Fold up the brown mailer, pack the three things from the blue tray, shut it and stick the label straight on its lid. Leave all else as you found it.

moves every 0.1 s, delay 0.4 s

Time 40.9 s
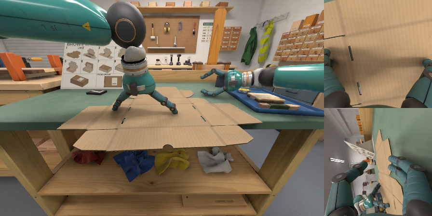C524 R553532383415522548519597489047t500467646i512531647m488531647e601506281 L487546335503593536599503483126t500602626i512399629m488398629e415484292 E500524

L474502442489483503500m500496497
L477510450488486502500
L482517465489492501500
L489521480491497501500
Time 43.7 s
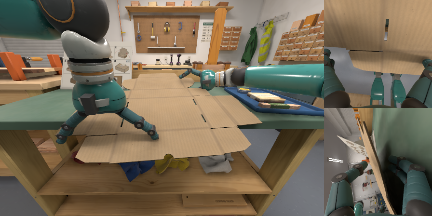C524 R528531386415522548519598489047t500467646i512531647m488531647e592508285 L472549303494599512600505506126t500602625i512399629m488399630e402484286 E500524

L499487502
L500484507
L503484514
L508487528505500500500
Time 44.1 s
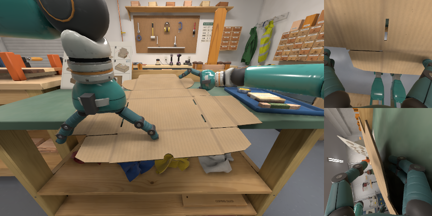C524 R527531386415522548519598489047t500467646i512531647m488531647e592508285 L472548302494599512600505506126t500602625i512399629m488399630e402484286 E500524

Rm500500499 L512492541511500499500
L515500547514500499500e516498509
L516506546514500499500
L514512536512501500500
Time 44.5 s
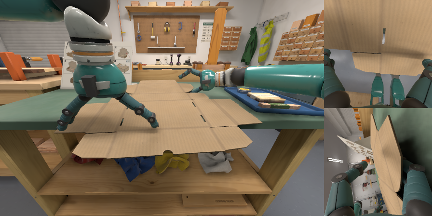C524 R527531386415522548519598489047t500467646i512531647m488532647e592508285 L473542307494599512600505506126t500601626i512399629m488399630e402481287 E500524

Rm500499500 L510515524508501500500
L505516512
Rm500498500 L501516504
L500514501
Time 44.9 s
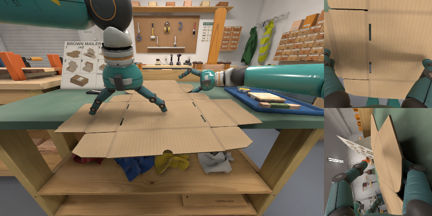C524 R527531386415522548519598489047t500467646i512531647m488532646e592508285 L478542325495596528600503506126t500601626i512399629m488399630e409480290 E500524

R500501501499499500500m500496500
Rm500495500 Lt500501500m500501501
hold
R500498500501500500500t500501500m500497499 Lm500502502
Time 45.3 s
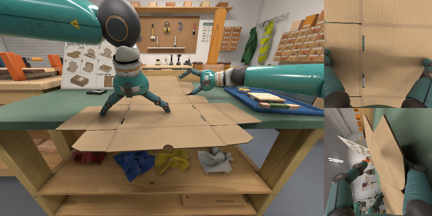C524 R528531386416522549520598489048t500467646i512531647m488534647e592509285 L481546332496593536600502505126t500602625i512399629m488397628e412483292 E500524

R499491496509496502500t500505499i500496499m500496499
R499485491517491503500t500510498i500493499m500492498 Lm500504503
R499481486522487502500t500515496i500489497m500488497 Lt500499501m500505504
R499479483524486500500t500510497i500492498m500489498
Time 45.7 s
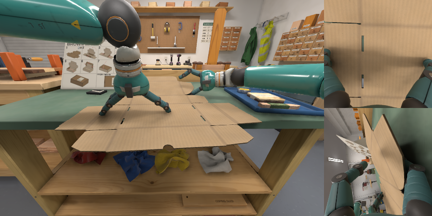C524 R527532386415522548520597489048t500467646i512531647m488534647e591508286 L481546332496593536600502506126t500603625i512399629m488395627e412483292 E500524

R499479479525485497500t500493501i500504501m500498500 Lm500505504
R500481476526484494500t500489503i500508502m500501501 Lm500506504
R501483474526484492500i500508502m500501501e510491500 Lt500498501
R502486473526484491500i500503501 Lm500506504
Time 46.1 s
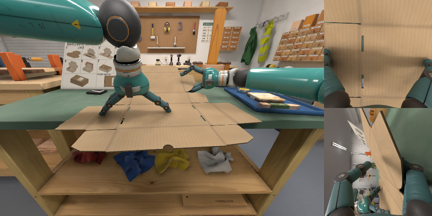C524 R527525381408509539517597517031t500479643i512524645m488530646e590511285 L481546332496593536600502506126t500603625i512399629m488396627e412483292 E500524

R503492472526483491500 L498512500500500500500m500506504
R504499472526482491500m500494499
R504504472525482492500i500499500m500493499 Lt500498501
R504508473525483492500
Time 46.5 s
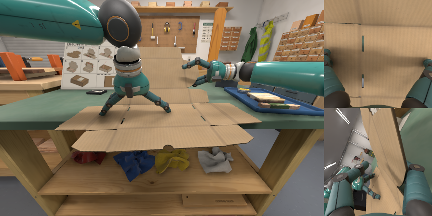C524 R527517370402506520516581556045t500470645i512530646m488534647e592509285 L481546332496593536600503506126t500603625i512399629m488397628e412483292 E500524

R504512477527487494500m500492499 Lm500507504
R504515482529490496500m500491498 Lm500507505
R504525485529495493500m500491498
R504532489527500487500 Lm500507505
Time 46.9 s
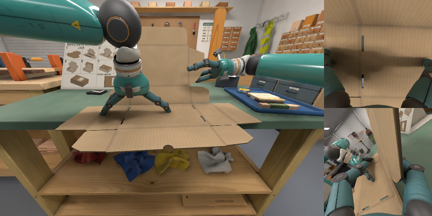C524 R528516359401513500508556583046t500470645i512530647m488534647e595507285 L481546332496593536600502506126t500602625i512399629m488397628e412483292 E500524

R504530493525502479500m500492498 Lm500508505
R502524495522503472500
R501519497518504471500
R501517497514504475500i500496499m500494499 Lt500498502m500508506
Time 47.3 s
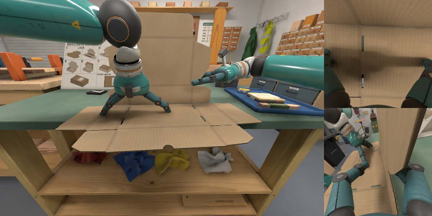C524 R530525349404527495498511599044t500470645i512530647m488531647e600510280 L481546332496593536600502506126t500602625i512399629m488396628e412483292 E500524

R501517499508503484500 L498513500
R501518500i500494499
R501519500i500493499 Lm500509506
R500517500499501500500
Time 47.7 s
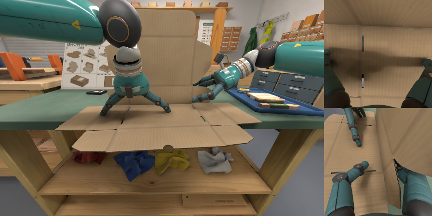C524 R532535347421560512499479598045t500470645i512533647m488529646e610508274 L481546332496593536600502506126t500602625i512399629m488397628e412483292 E500524

R500517500i500492499m500495500 Lt500497502
Rt500499501i500491499m500496500
Rt500501501i500495499m500497500
Rt500504500i500494499m500495499 Lm500509506
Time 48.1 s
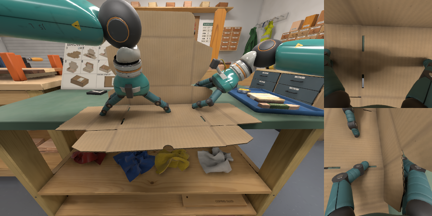C524 R532539347426565516499474597044t500470645i512534647m488529646e612506274 L481546332495593536600503506126t500603625i512399629m488397628e412483292 E500524

Rt500505500 L498511500t500494505i500505503m500510506
L496502500t500487511i500513509m500515510
R500516502i500492499 L493492500i500513509m500514509
L492482498i500512508m500513509
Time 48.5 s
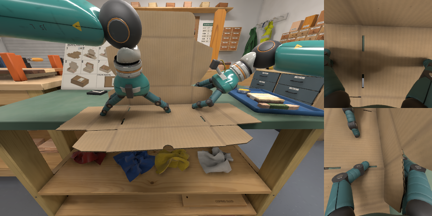C524 R532539347426565516499475597044t500471644i512534647m488529647e612506274 L481546333495593536600503506126t500603625i512399629m488397628e412483292 E500524

L490475494500500499500t500486510i500508505m500511507
L483471485499499493500t500488508i500513507m500512508
L476474474498498486500t500488507i500514507m500514508
L469477465497497478500t500489506i500512506m500513506e436498453
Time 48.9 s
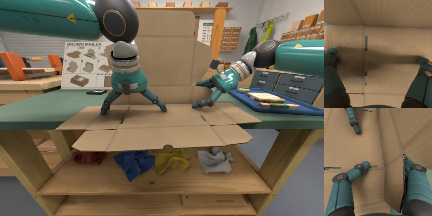C524 R532539347426565515499476597043t500472644i512535647m488530646e612506274 L479543332495593536600503506126t500594633i512410637m488408635e411482292 E500524

Rt500503500i500493499 L465478460495497472500t500491504i500510503m500512504e427496433
Rm500495499 L467482456494498469500i500511502m500510502e430483419
Ri500494499 L474487453494500469500t500495501i500513501m500514501e443468412
Rt500502500 L484493456494501471500t500495500i500512500m500512500
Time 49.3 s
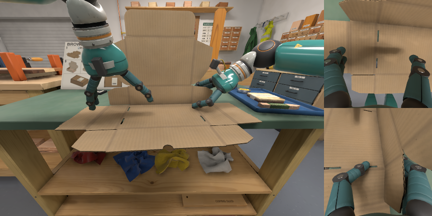C524 R532539347426565515499476597043t500472644i512535647m488530646e612506274 L472531323508593535599488508126t500580642i512423644m488421644e398476285 E500524

L493498463495502475500t500493500i500511500m500511500
L499504468495503478500t500489500i500511500m500511500
Rt500503500i500493499 L502505471496504480500t500490500i500511500m500512500
L506507475497503481500t500490500i500511500m500511500
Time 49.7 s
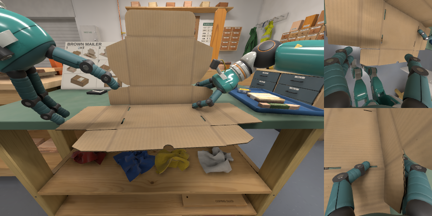C524 R532539347426565515499476597042t500473644i512535647m488529646e612506274 L460524303547583529584448513118t500572646i512437647m488436647e371470253 E500524

Rm500494499 L509508478498502482500t500492500i500511500m500511500
L513509480499502483500t500491500i500511500m500512500e495518491
L521513484502500482500t500491500i500512500m500512500e493541494
L531517489503498480500t500490500i500511500m500511500
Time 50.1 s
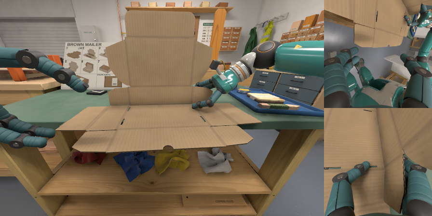C524 R532540347426565516499476597042t500473644i512534647m488529646e612506273 L460524290570568523567427513096t500561646i512448647m488448647e366457232 E500524

L539519496504496481500t500490500i500505500m500505500
L544520502505496484500t500490500i500504500m500504500
L545518506504497488500t500491500
L544515508503498492500t500500499
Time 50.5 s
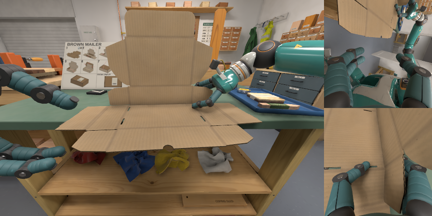C524 R532539347426565516499476597042t500473644i512534647m488529646e612506274 L468529280586545523543411512070t500550646i512463647m488463647e364464229 E500524

L540512510501498496500t500490498i500510498m500510498
L537510513500498498500t500496500i500501500m500501500
L534507515500499499500t500495500i500499500m500499500
L532506516500499499500t500498501
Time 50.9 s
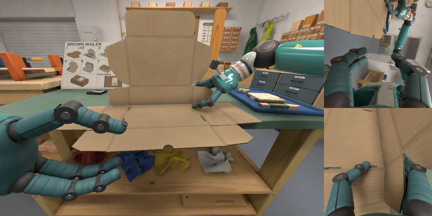C524 R532539347426565516499476597042t500473644i512534647m488529646e612506274 L486536281592524530522403508054t500539646i512468647m488468647e367497232 E500524

L530505516
L528505516500499500500
L525504515500499500500
L521504512e519510515
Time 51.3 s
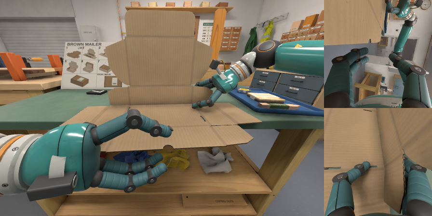C524 R532539347426565516499476597042t500473644i512534647m488529646e612506273 L502539286592520532519402506047t500534645i512470647m488470647e377508248 E500524

L512503507500499500500e511507506
Le503502502
hold
L500501501499500500500
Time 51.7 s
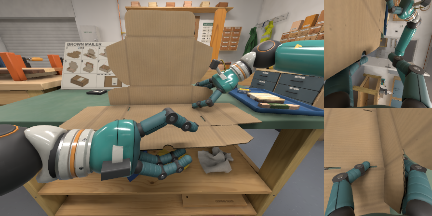C524 R532539347426565516499476597042t500473644i512534647m488529646e612506273 L512541292592519534518402506047t500533646i512469647m488469647e387512260 E500524

hold
L501498502
L504490503499500502500
L506482505498500504500
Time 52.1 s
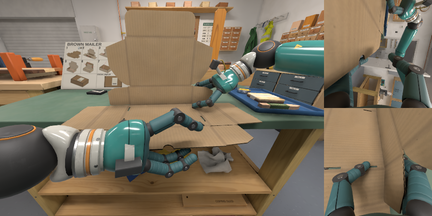C524 R532539347426565516499476597042t500473644i512534647m488529646e612506274 L515542293592519534518402506047t500533646i512469647m488469647e390514262 E500524

L506476509497503508500e508450537
L505473512496506512500e511431542
L504474518497508514500i500504500
L503478522497510514500
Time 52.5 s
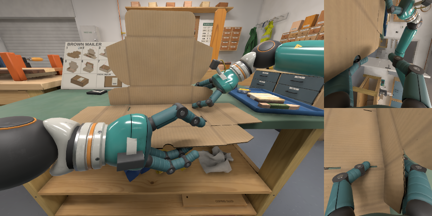C524 R532539347426565516499475597042t500473644i512534647m488529646e612506274 L516539294592521534520402508048t500533646i512467647m488469647e391511265 E500524

L502482528497512514500i500505500
L502488533498514514500
L503495536498513514500
Rm500495499 L503503537498509515500i500503499
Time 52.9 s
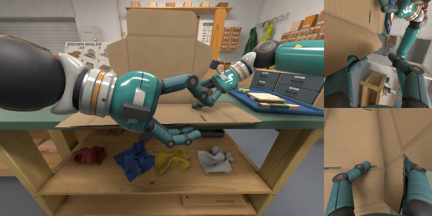C524 R532539347426565516499476597041t500473644i512534647m488529646e612506274 L518529299589538526536407511048t500533646i512466647m488469647e395486281 E500524

L503511535499505516500
L503518532500503517500
Rm500495500 L503520525500501515500i500501500
L502518518500500511500
